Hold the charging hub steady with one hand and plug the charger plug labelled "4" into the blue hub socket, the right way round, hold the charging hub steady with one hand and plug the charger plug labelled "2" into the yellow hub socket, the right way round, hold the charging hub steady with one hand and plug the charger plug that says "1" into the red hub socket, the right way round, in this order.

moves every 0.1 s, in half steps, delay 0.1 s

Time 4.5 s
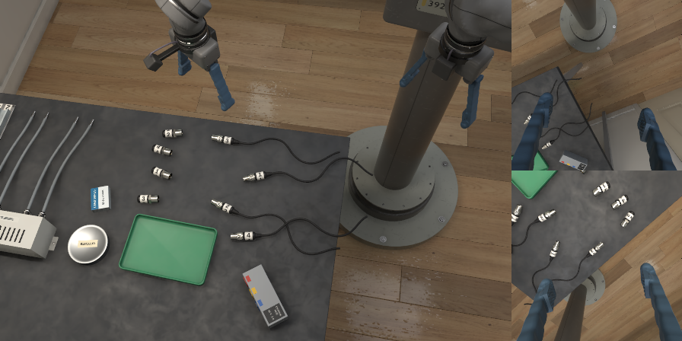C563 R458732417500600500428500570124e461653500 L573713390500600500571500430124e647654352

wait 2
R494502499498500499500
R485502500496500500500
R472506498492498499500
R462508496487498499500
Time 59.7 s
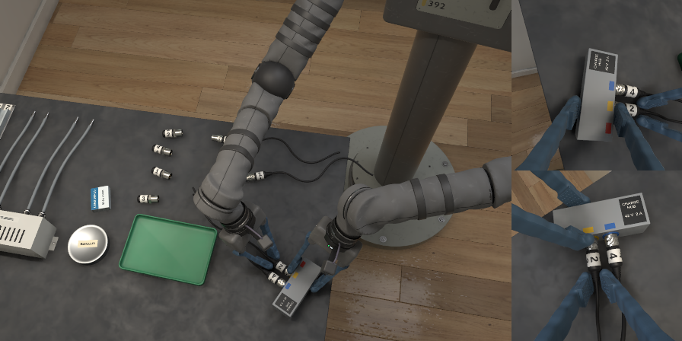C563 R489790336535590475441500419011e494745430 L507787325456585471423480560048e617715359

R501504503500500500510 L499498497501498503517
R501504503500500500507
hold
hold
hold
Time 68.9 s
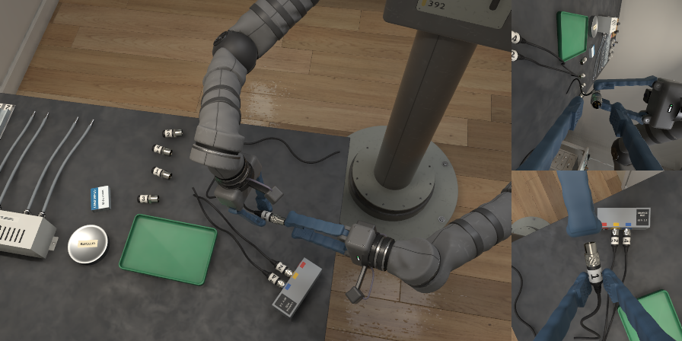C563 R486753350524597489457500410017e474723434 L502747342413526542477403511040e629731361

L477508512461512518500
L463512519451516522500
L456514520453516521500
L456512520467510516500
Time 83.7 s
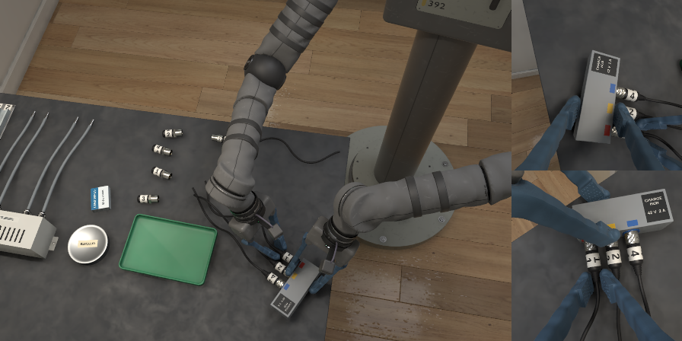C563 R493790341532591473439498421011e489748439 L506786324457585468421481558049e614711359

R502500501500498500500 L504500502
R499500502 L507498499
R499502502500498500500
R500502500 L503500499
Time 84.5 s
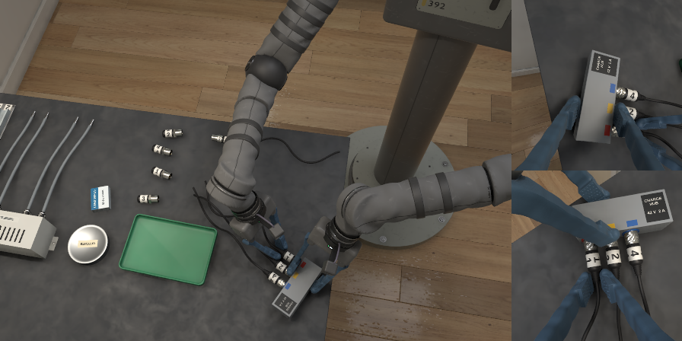C563 R493790341533591474440498420011e490748438 L507786324456585469421480557049e615711358

R507502494 L488500508
R511502494497506497500 L484500510502500501500
R517500492497508497500 L483498514
R518498490500502500500
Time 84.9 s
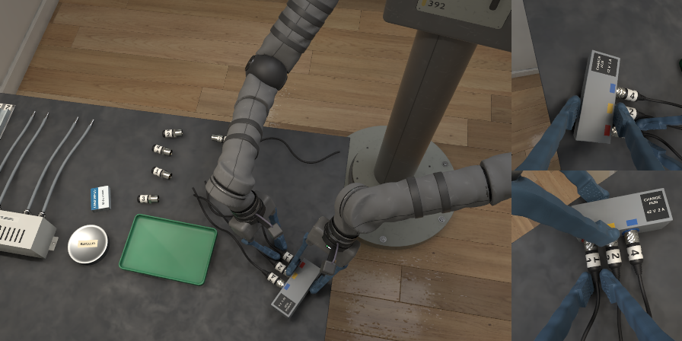C563 R493790341533590472438498422011e490749439 L507786324457585469421481558049e614711359

R516498488502494501500 L484500517
hold
R519500491499498497500
R516500494 L490500513
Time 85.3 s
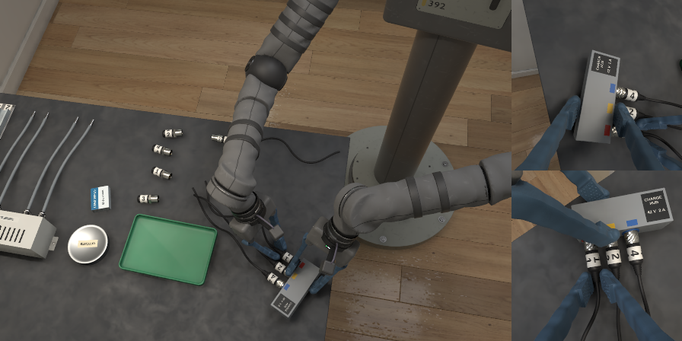C563 R493790341532591474439499421011e490748438 L506786324457585469420481558049e614711359

R512500497 L496500509
R508500497499496497500 L499500506
R505500498 L501500503
hold
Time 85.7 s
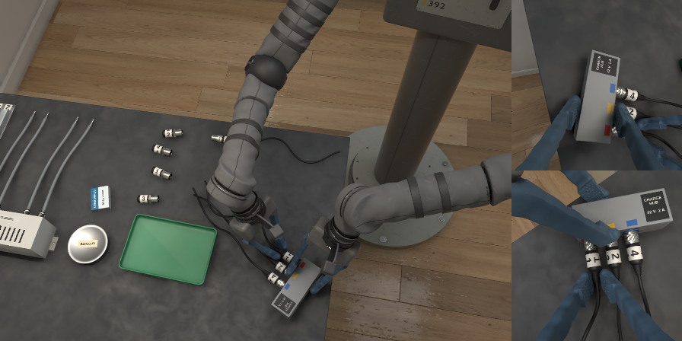C563 R493790341533591474440499420011e490748438 L507787324457585469421480557049e615711358

R503500499
L499498502
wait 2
R503500499500500500510 L500500500501500503517
R503500499500500500507
hold
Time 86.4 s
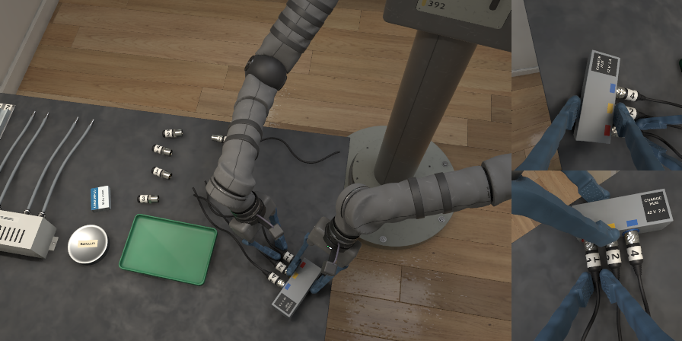C563 R493790341533591474440499420012e490748438 L507786324456585470421480557049e615711358

hold
L500500500500500500500
hold
R494486504 L500486500
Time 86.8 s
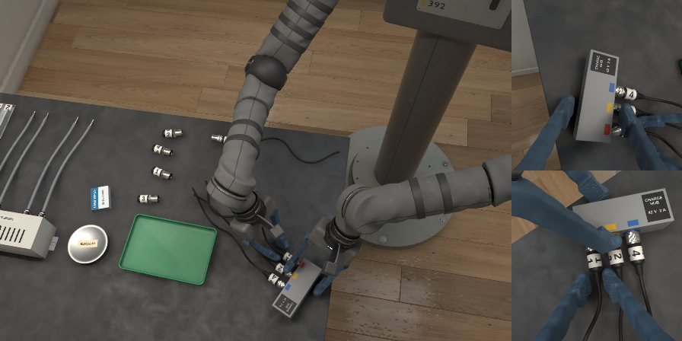C563 R494790341533591474440499420018e490748438 L507786324456585470421479557066e615712358

R484460512 L500464500
R480450515 L500456500
R486466511 L500468500
hold
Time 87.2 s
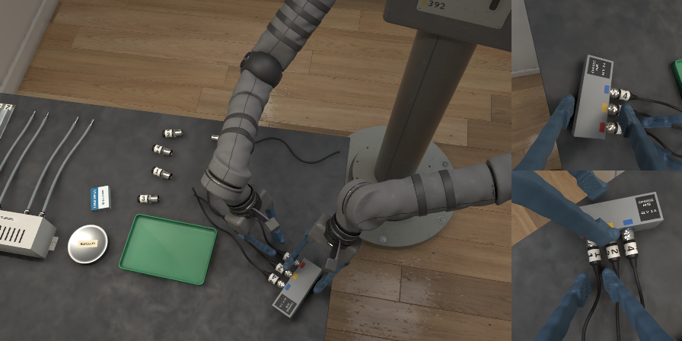C563 R491783343533591474440498420018e486746439 L507780324456585470421479557066e616708357

hold
hold
R491450505500500500540 L510454507500500500540
R484402510500500500540 L520410513500500500540
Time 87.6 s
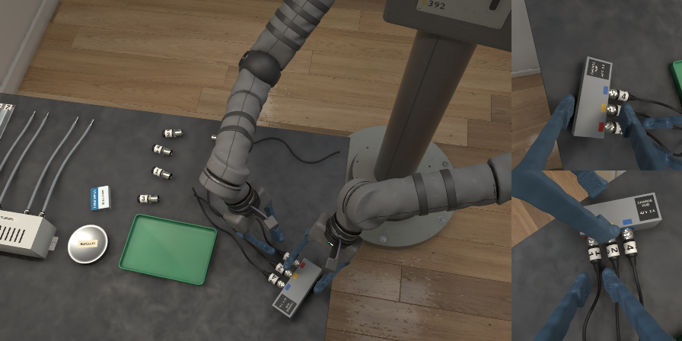C563 R491782344533591474440499420018e485745439 L507779324456585470421479557066e617707356

R466370522500500500540e448442503 L532378521500500500540
R459380532500498500540e448440509 L538384528501500498540
R464418526500498500540 L529420519501500498540
R483460514501500498540 L515460511501500498528
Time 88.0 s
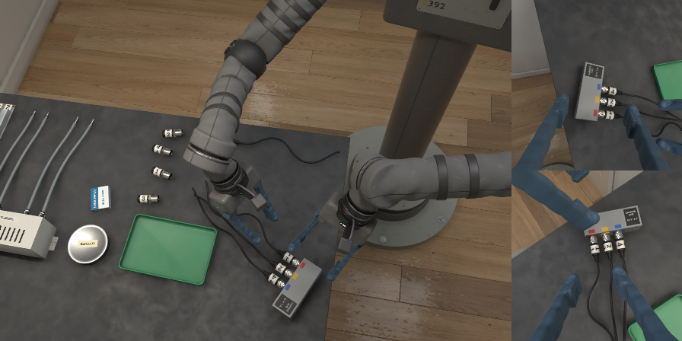C563 R484761348532591473440498420058e476735441 L513759328456584469421479557106e625694351

R497490503501500498540
R497500501501500498540
R499500502500500500537
hold
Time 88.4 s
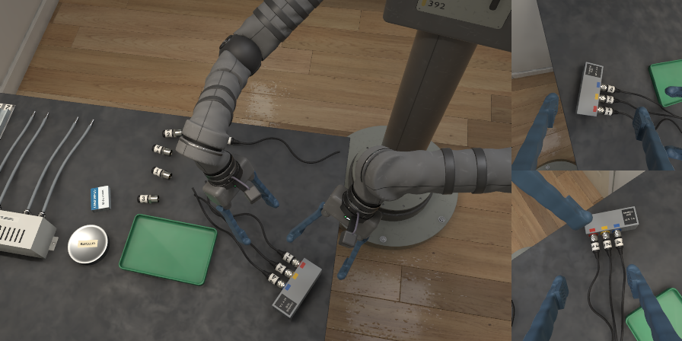C563 R484759349533591474440499420098e476734441 L513757328456585470421480557110e625693351

hold
hold
hold
hold
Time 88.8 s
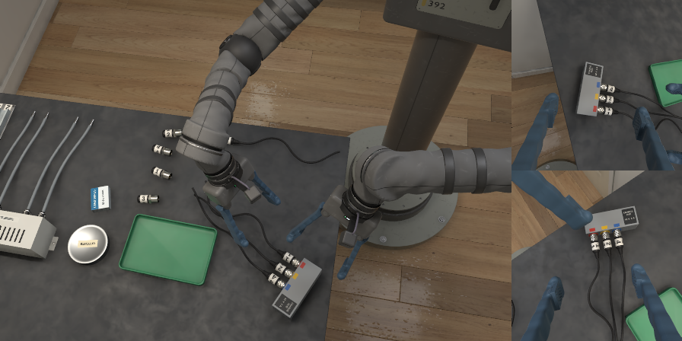C563 R484760349533591474440498420100e476734441 L513757328456585470421480557110e625693351

hold
hold
hold
hold
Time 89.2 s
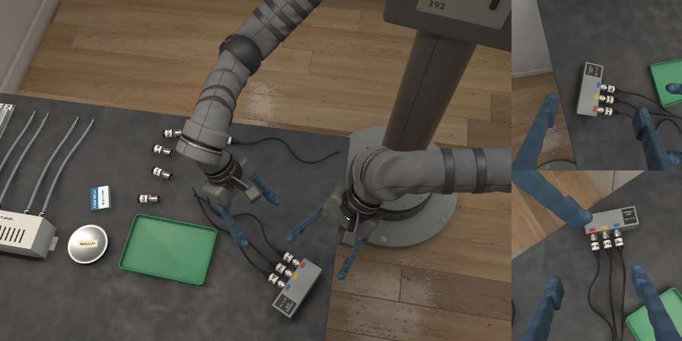C563 R484760349533591474440498420100e476734441 L513757328456585470421480557110e625693351

hold
hold
hold
hold
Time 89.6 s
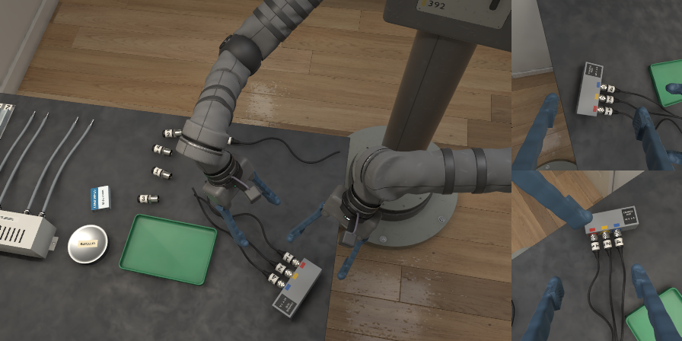C563 R484760349533591474440499420100e476734441 L513757328456585470421480557110e625693351

done
